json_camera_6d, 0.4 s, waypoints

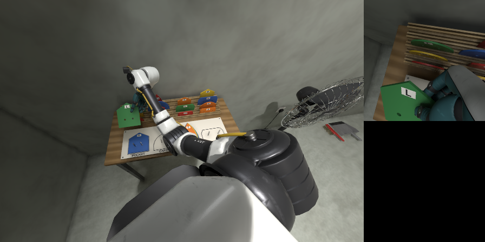R -268 -59 660, -48 87 10, -16 -20 97, 0, tips 16 40 124, 21 54 126, 2 52 124, -13 50 121, -28 49 109. Base. Head -37 55. Camera 727, 0 -57 -82
{"arm": {"position": [-0.268, -0.059, 0.660], "rotation": [-0.864, -0.445, -0.234, -0.159, -0.200, 0.967], "gripper": 0.000, "thumb": [0.016, 0.040, 0.124], "index": [0.021, 0.054, 0.126], "middle": [0.002, 0.052, 0.124], "ring": [-0.013, 0.050, 0.121], "little": [-0.028, 0.049, 0.109]}, "base": [0.000, 0.000, 0.000], "head": [-0.645, 0.953]}

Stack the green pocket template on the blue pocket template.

{"arm": {"position": [-0.258, 0.065, 0.730], "rotation": [-0.891, -0.453, -0.015, -0.130, 0.225, 0.966], "gripper": 0.000, "thumb": [0.019, 0.079, 0.100], "index": [0.019, 0.026, 0.110], "middle": [0.004, 0.042, 0.119], "ring": [-0.012, 0.047, 0.120], "little": [-0.028, 0.049, 0.109]}, "base": [0.000, 0.000, 0.000], "head": [-0.644, 0.953]}
